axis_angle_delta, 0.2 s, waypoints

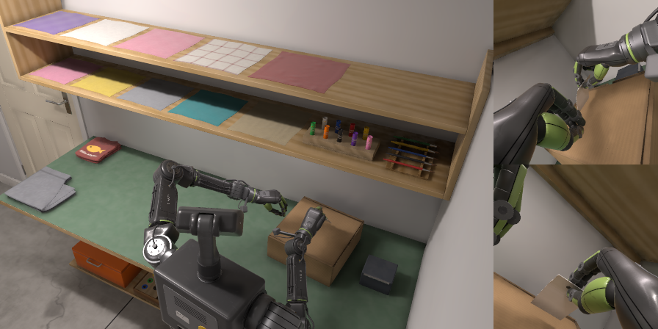R 657 -30 217, 84 3 -54, 54 3 84, 0, tips 15 42 123, 23 53 125, 7 53 125, -10 43 56, -22 42 51. L 592 100 208, 31 -43 -85, -52 67 -53, 0, tips 13 -41 123, 21 -50 125, 5 -50 125, -12 -51 122, -28 -53 109. Base. Camera -555 -539 1384, 66 47 -58, 58 -81 0

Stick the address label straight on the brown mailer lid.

right position: 0.1 1.0 -0.1; rotation: 0.01 0.53 0.85 0.1; thumb: 0.1 0.9 -0.3; index: -0.1 -0.6 -0.2; middle: -0.1 -0.6 -0.3; ring: 0.0 0.0 0.0; little: 0.1 -0.1 0.1
left position: 0.0 0.0 0.0; rotation: 0.92 0.35 -0.15 0.1; thumb: 0.1 -0.2 -0.1; index: 0.0 0.2 -0.1; middle: 0.0 0.1 -0.1; ring: 0.0 -0.1 0.0; little: 0.0 -0.1 0.0
base: 0.0 0.0 0.0
